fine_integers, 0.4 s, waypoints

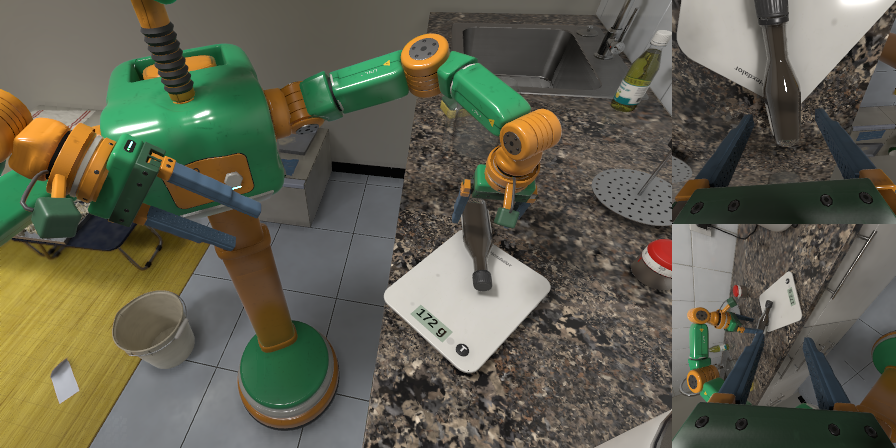R 335 33 1299, 18 73 -65, -9 -65 -75, 50. L 299 442 1109, -24 14 -96, -51 -86 0, 80. Camera 647 57 1597, -65 20 -73, 34 94 -5
33529,3307,129887,-22809,1986,-1616,5000,29948,44242,110857,-29338,8073,4191,7967

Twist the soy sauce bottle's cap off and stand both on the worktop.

33517,3282,129888,-22802,1983,-1621,5000,28753,44910,105875,-29270,8120,4129,7967
